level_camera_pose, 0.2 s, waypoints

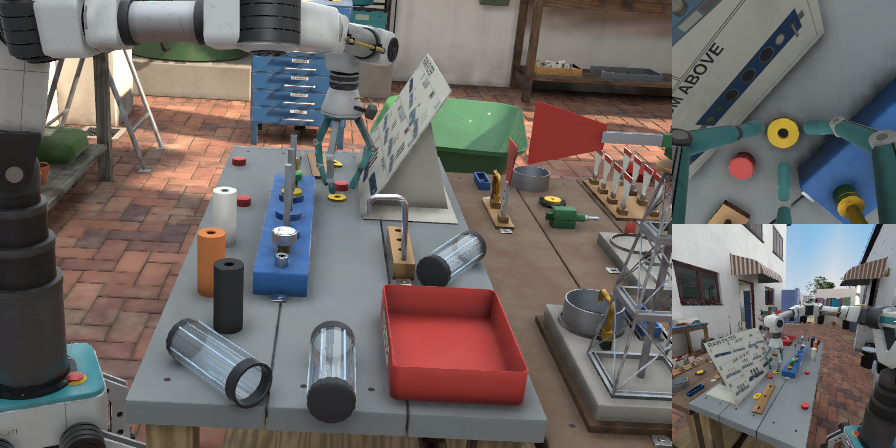R 34 540 1645, 0 100 0, -97 0 -23, 50, tips 0 -31 199, 27 16 199, -27 16 199. Base. Camera 574, 2 36 93, 100 -6 0
R508635661500600500403500477050t500500500i500500500m500500500 B500500500

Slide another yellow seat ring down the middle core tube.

R508636661500600500403500477050t500501500i499500500
